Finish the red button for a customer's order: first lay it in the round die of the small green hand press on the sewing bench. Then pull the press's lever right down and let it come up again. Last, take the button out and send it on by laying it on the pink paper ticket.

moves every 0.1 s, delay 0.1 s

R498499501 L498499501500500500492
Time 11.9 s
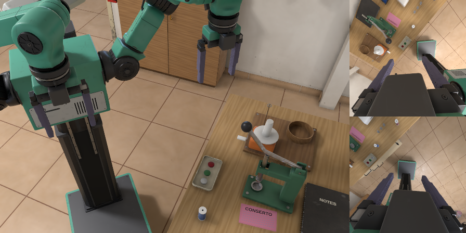C546 R442625366500600501407500464080e378591393 L526625411500600500407500463080e492595470

L501510504499498499500e507507508
L505526507498496498500e515517521
L508539510497494498500
L510547512496493497500
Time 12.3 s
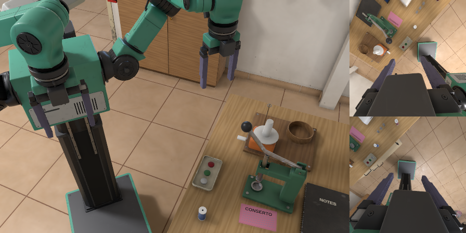C546 R441625366500600501407500464080e378591393 L528633413501600498409501459072e495599474

R499500501 L510551513496493497500
L509551512496493497492e501520527
L508550511496493497500e495513523
L508550512496492496500e492510520
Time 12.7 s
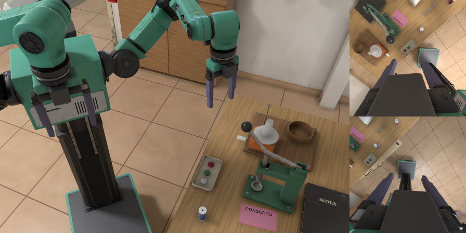C546 R442625366500600501407500464080e378591393 L534656418506599492414501449064e498609488

L509550512496492496500e491506516
L510550513496493497500e492503511
L511551514496493497500e493500507
L511551513496492497491
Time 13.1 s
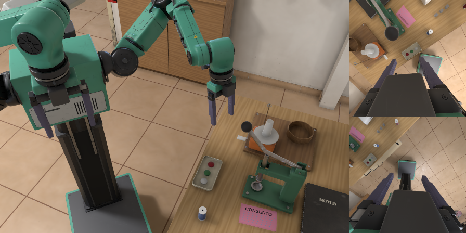C546 R442625366500600501407500464080e378591393 L538679423512598487420501440064e494612495

L511550513496492496500
L511550513497492496500
L508550512497489495500
L504549511496486494489
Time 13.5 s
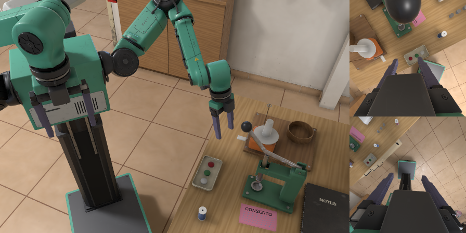C546 R442625366500600501407500464080e378591393 L543702428518597483428501430055e494612495

L498544510496484494500
L492537508496483494500e512516501
L488529505496482494500
L487524504497482494488
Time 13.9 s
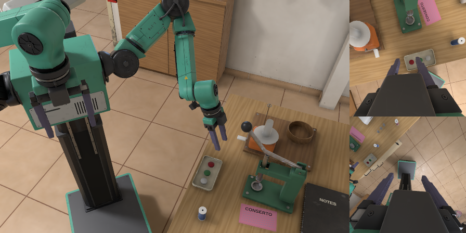C546 R442625366500600501407500464080e378591393 L541723431531594484451501413044e500617493

L486520503498482493500
L484517500497482494500
L485513499497483494500
L485510500498484495500
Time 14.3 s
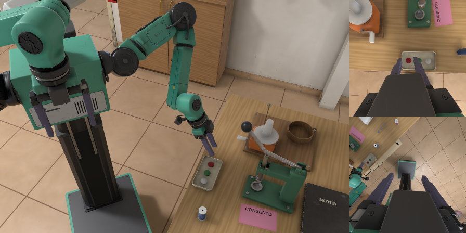C546 R442625366500600501407500464080e378592393 L534731432543590490476501403032e506628493

L487507500498488496500
L491505501499492497500
L494502501499495499500
hold
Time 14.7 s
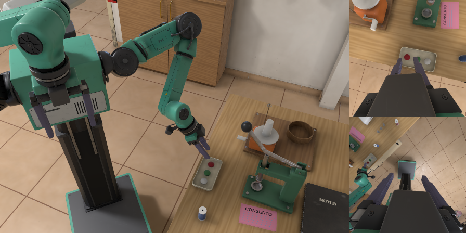C546 R442625366500600501407500464080e378591393 L530733432548588495489500401032e509633491

hold
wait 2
L502505501500499493500
L505511502499499487500
L507514502499500484500
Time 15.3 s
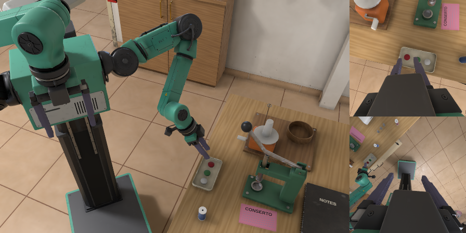C546 R442625366500600501407500464080e378592393 L531735432554584495490500400032e511637488

L508514501498500482500
L507514501498500482500
L506513501498500484500
L504510501499500487500
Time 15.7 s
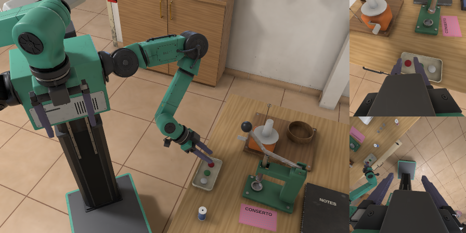C546 R442625366500600501407500464080e378591393 L535741432572569493490500400032e515647482

L502508501499500490500
L501508501499500494500
L501509501500500496500
L500510501
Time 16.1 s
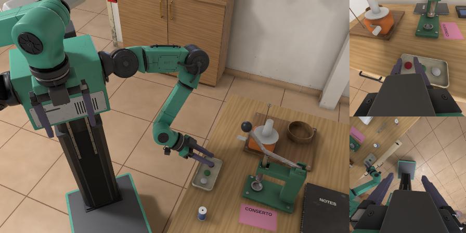C546 R442625366500600501407500464080e378591393 L537746432582557492490500400032e516658476

L499509500
L498506500
hold
hold
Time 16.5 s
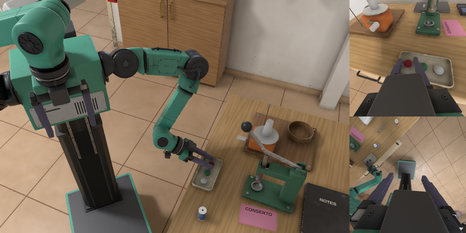C546 R442625366500600501407500464080e378591393 L537750432583556492490500400032e515661475

L499498501500500500468
hold
hold
hold
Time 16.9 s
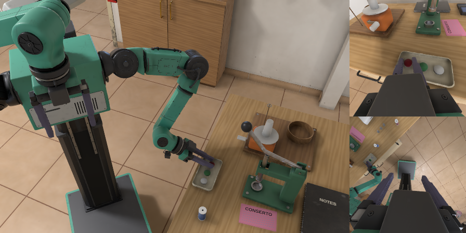C546 R442625366500600501407500464080e378591393 L537750432583556492490500400023e515660475

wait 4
L498499501
hold
hold
hold
